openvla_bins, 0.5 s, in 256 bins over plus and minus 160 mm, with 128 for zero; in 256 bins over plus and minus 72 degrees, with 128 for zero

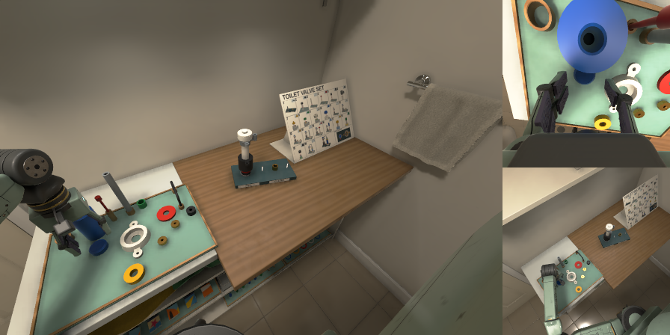R -431 187 513, 0 76 64, 73 -45 52, 62. Base. Camera 1342, 0 -76 -64

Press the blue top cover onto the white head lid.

127 130 128 128 128 128 131 128 128 128
